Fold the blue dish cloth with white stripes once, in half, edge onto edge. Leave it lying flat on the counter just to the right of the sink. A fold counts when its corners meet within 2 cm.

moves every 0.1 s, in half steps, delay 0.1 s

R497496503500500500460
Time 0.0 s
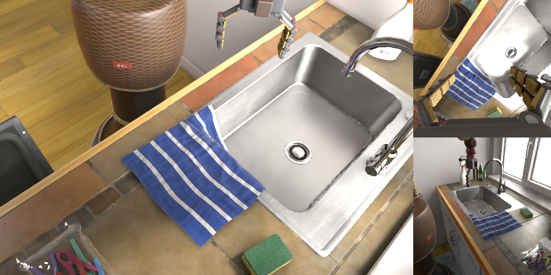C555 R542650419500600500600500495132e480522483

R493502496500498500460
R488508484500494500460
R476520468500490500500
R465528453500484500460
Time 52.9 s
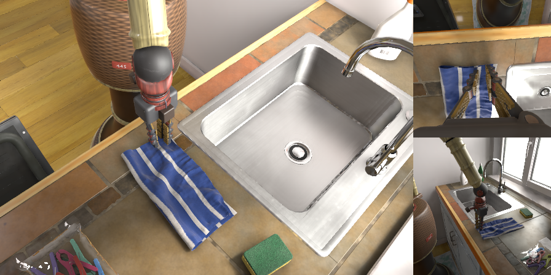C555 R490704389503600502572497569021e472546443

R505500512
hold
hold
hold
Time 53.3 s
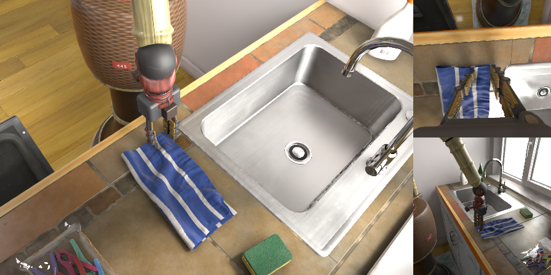C555 R491704391503600502572497569044e473546444

R498484506
R499466504500502500500
R504440493498504499500
R509422482498504499540
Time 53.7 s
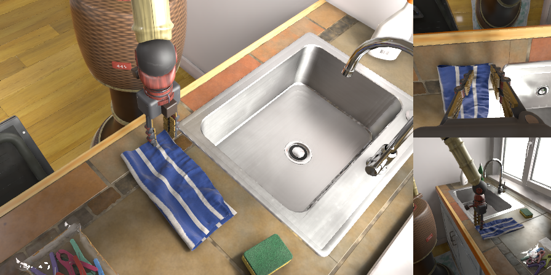C555 R491700391503600502573497569044e473544446

R522412458499506502540
R533414441499506502540
R542420424499506502540
R542424424499506502540
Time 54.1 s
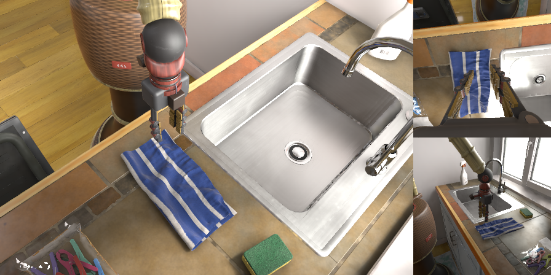C555 R496684381502600501575498566046e473538450

R535430433499506502540
R529438448498506501540
R520456464498504499536
R513468477498502499500
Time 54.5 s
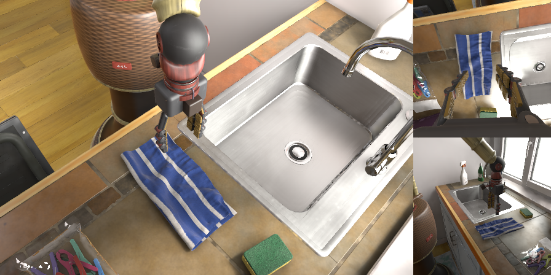C555 R503671368500600500578500563078e475538448

R505484489
hold
hold
hold
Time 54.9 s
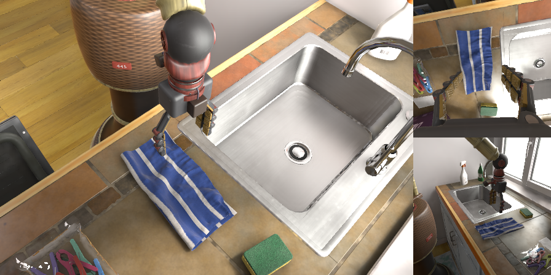C555 R505669366500600500578500562100e476538447

hold
hold
hold
hold
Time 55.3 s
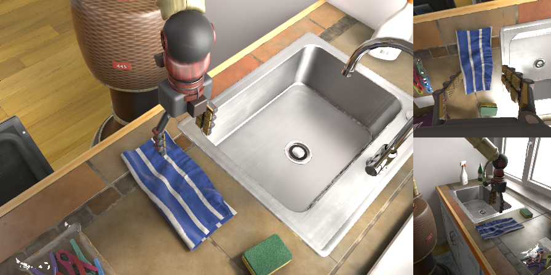C555 R505669366500600500578500562100e476538448

hold
hold
hold
hold
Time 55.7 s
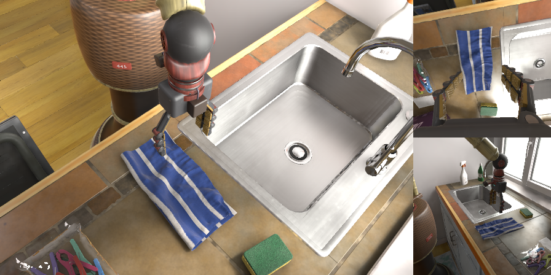C555 R505669366500600500578500562100e476538448

done
